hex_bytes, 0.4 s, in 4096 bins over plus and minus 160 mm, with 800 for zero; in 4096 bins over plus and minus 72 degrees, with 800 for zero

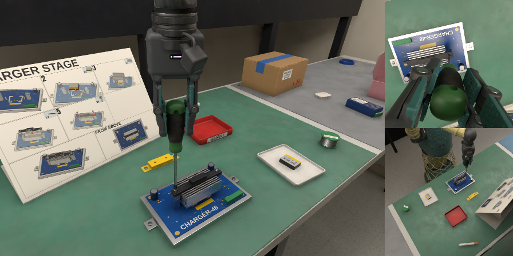R -24 203 371, 0 100 1, -99 0 -12, 31. Base. Camera 440, 1 51 86, 100 -3 0

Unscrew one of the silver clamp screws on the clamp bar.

7E38037FE7F97FD258FFF800800800
